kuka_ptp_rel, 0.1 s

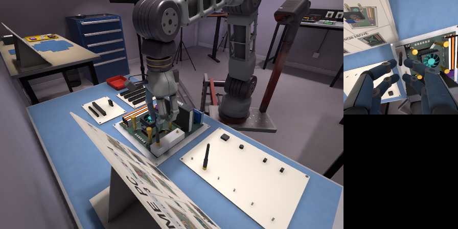R joints 37 20 82 0 78 106, 765 -337 140, 0 0 -100, -80 -59 -1, 14, tips 19 -15 146, 18 14 147, -18 10 146, -18 -11 146. Torso joints 191. Base. Camera 1157 -263 439, -81 -9 -59, -11 99 -1

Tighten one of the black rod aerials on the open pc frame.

PTP_REL {A1 0.30, A2 0.14, A3 0.20, A4 0.05, A5 -0.17, A6 -10.20}
GRIP(16.3)
SET_thumb({thumb_x 0.0, thumb_y 1.0, thumb_z 0.4})
SET_index({index_x 0.0, index_y -1.5, index_z 0.7})
SET_ring({ring_x 0.0, ring_y -1.1, ring_z 0.9})
